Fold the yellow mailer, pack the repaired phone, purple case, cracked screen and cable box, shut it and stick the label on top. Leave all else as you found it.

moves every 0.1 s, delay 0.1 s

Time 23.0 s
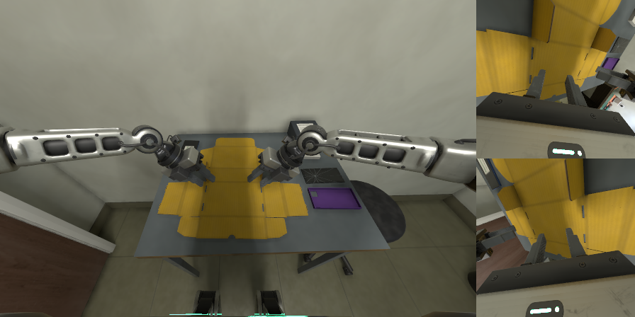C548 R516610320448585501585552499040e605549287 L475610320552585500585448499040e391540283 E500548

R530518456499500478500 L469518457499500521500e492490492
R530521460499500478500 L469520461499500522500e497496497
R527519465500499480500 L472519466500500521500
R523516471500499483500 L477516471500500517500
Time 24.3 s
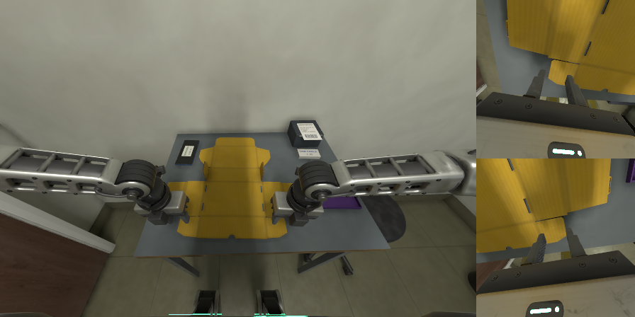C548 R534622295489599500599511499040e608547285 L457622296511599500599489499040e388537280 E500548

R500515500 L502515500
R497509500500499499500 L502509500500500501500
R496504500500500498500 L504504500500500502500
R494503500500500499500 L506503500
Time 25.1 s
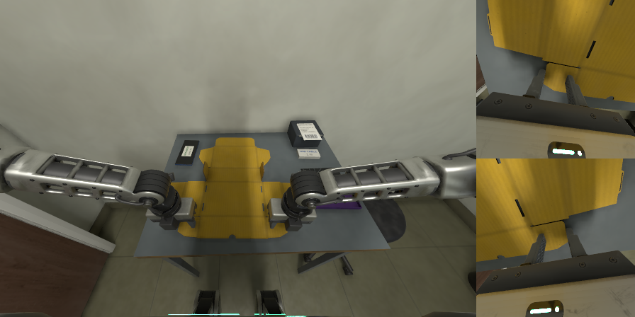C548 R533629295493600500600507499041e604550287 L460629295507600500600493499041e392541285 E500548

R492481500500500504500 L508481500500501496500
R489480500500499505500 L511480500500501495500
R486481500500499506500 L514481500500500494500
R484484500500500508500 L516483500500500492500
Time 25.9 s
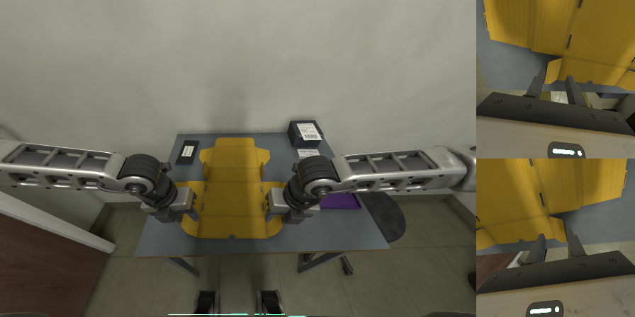C548 R528617295480598500598520499040e609546284 L464617295521598499598479499040e387537280 E500548

R514517499500500511500 L486517500500500489500
R506518500500500511500 L494517500500500489500
R499514500500500512500 L501514500500500488500
R492507500500500512500 L507508500500500488500
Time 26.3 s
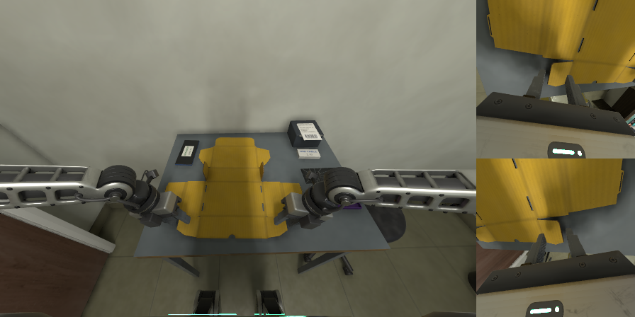C548 R534623295463593500593537499040e618547272 L458623295537593499593463499040e380538268 E500548

R489501500500500510500 L511501500500500490500
R489493501 L511492500
R490486501 L510486500
R487482500 L512483500
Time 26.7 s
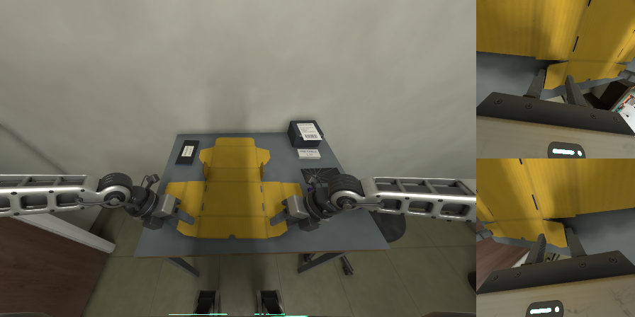C548 R530624295451587500587549499040e619548270 L462624295550587499587450499040e379540267 E500548

R484482500500500501500 L516482500500500499500
R480484500500500503500e493497512 L521484500500500497500
R477487500500500504500 L524487499500500496500
R474492500500500506500 L525492500500500494500
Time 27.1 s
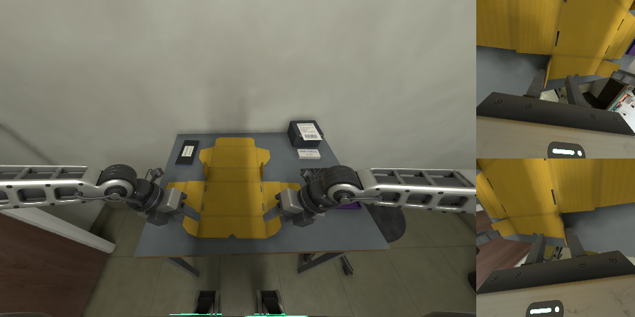C548 R523617295449586500586551499040e617547274 L469617295551586500586449499040e380539270 E500548

R473498500501500509500 L526498499499500491500
R474505501501500511500 L527505500499500489500
R475512501500500511500 L526511500500500489500e512513513
R478516500500500510500 L522516500500500490500
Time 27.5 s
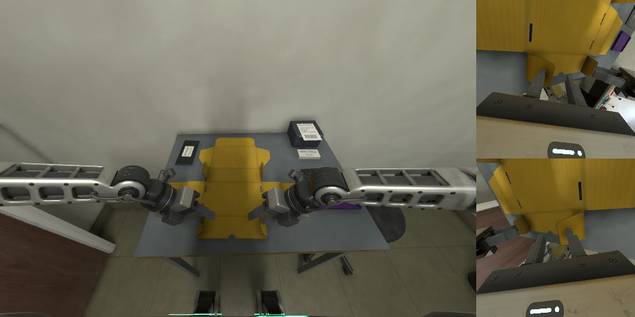C548 R512616295439579500579561499040e613552278 L480616295561579499579439499040e384542275 E500548

R483516500500500509500 L516517500500500491500
R491510500500500506500 L509511499500499494500
R497504500
hold
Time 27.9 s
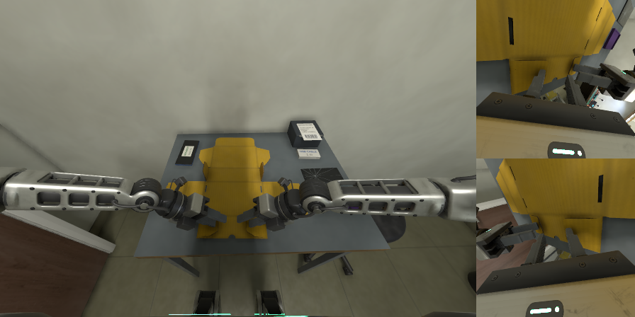C548 R505622295430571500571570499040e609558279 L487622295571571499571429500040e388548278 E500548

hold
R501484500500500500520 L499484500500501500520
R505469501500500499500 L495469501500501501500
R520469506500500494500 L480469506500500506500
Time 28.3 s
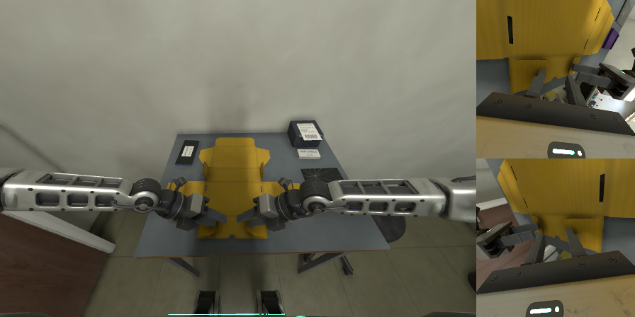C548 R505619295429571500571571499055e610557278 L487619295571571499571429500040e387547277 E500548

R537478511500500488500 L464478512500500511500
R549486516500500484500 L452486518500500516500
R555492519500500482500e514473488 L446492521500500519500
R553502522499500480500 L447502524500500520500e495484494
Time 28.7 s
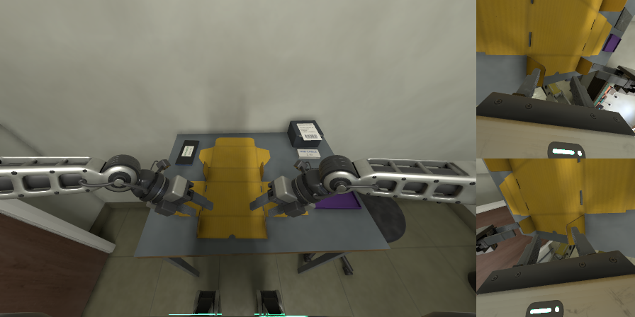C548 R519609299441581501581559499060e617546275 L473609300559581499581441499060e381537270 E500548

R548512524499500478500 L452512525500500522500
R543521526499499477500 L458521527500500523500
R539526526500500478500 L462526528501500522500
R534525524500500480500 L466525525501500520500
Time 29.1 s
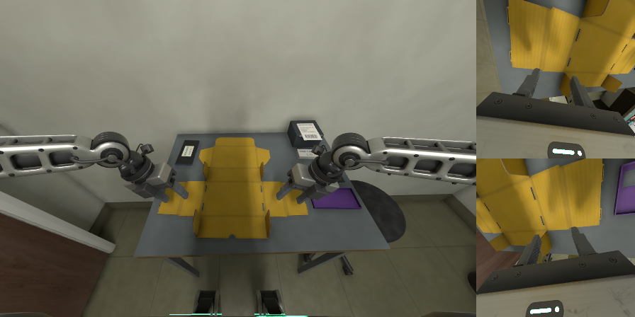C548 R540612310469595500595531499060e617540275 L452612310531595499595469499060e381533271 E500548

R528521520500500483500 L472521521500500517500
R516512512500500490500 L484512513500500510500
R506504504500500496500 L495504504500500504500
hold
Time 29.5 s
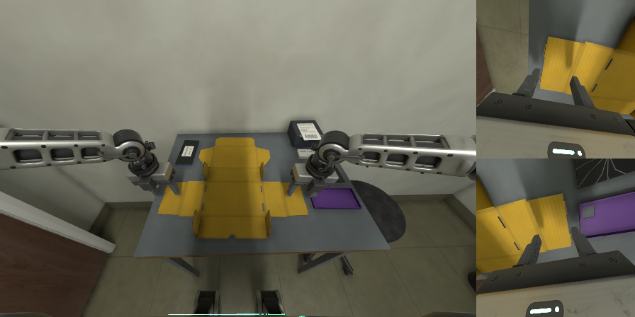C548 R552621318492600499600508499060e613541281 L440621319508600499600492499060e386534278 E500548

hold
hold
R499508501500500501500 L500508500500500499500
R499517502500500502500 L501516499500499498500
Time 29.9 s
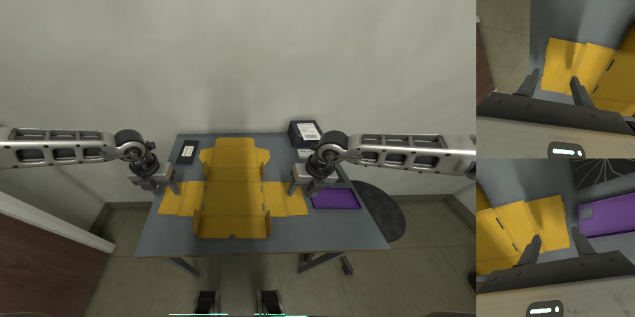C548 R552621318494600499600506499060e613541281 L440621319507600499600493499060e386534279 E500548

R500519501500499501500 L501519499500499499500
R499515501500499499500 L501516500501500501500
R497509500 L503509500
R496504500 L504504500500500501500
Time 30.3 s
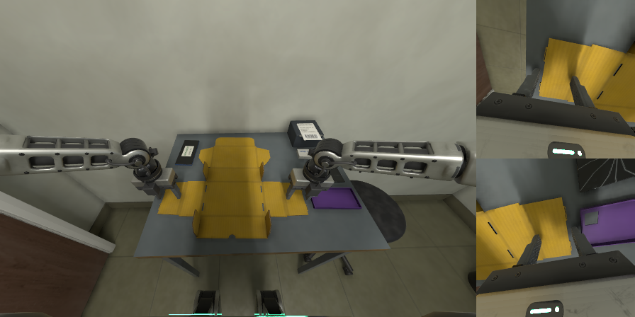C548 R552628319493600499600507500060e611544283 L441628319508600500600492500060e388537280 E500548

R494502500 L506502500e506498507
R492501500 L508501500
R493495499500500501500 L507495500
R495488499 L505487500
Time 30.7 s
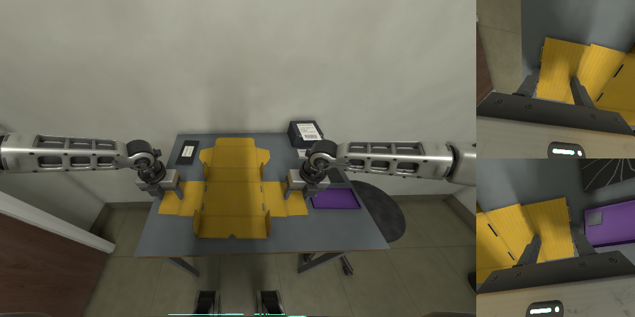C548 R551629319494600499600506500060e610545284 L442629319506600500600494500060e389536283 E500548

R493482500500500503500 L506482500500500497500
R491480500500500504500 L508481500500500496500
R489481500500499505500 L511481500500501495500
R487482500500499506500e503490499 L513481500500501494500
